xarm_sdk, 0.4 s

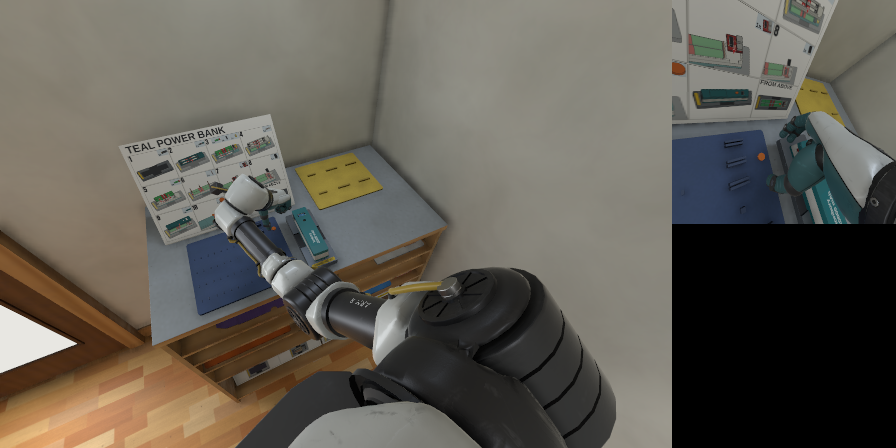R 603 -349 887, -1 -1 -100, 48 -88 0, 60, tips 15 9 124, 24 84 125, 6 85 125, -10 41 66, -21 39 60. Base. Head -46 48. Camera 67 -61 1523, 46 -48 -75, -71 -70 1
arm.set_servo_cartesian([603.4, -349.0, 887.5, 179.9, 0.6, 28.4])
arm.set_gripper_position(535)
arm.move_thumb(14.9, 9.2, 124.3)
arm.move_index(23.6, 84.2, 125.5)
arm.move_middle(5.8, 84.9, 125.1)
arm.move_ring(-10.1, 40.6, 66.2)
arm.move_little(-21.5, 38.6, 59.8)
base.move(0.0, 0.0, 0.0)
head.move(-45.6, 48.0)

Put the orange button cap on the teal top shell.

arm.set_servo_cartesian([612.3, -344.1, 855.2, 179.8, -0.1, 33.0])
arm.set_gripper_position(537)
arm.move_thumb(15.0, 8.7, 124.3)
arm.move_index(23.8, 84.9, 125.5)
arm.move_middle(5.8, 84.8, 125.2)
arm.move_ring(-10.2, 40.8, 66.0)
arm.move_little(-21.2, 38.6, 59.8)
base.move(0.1, 0.0, 0.0)
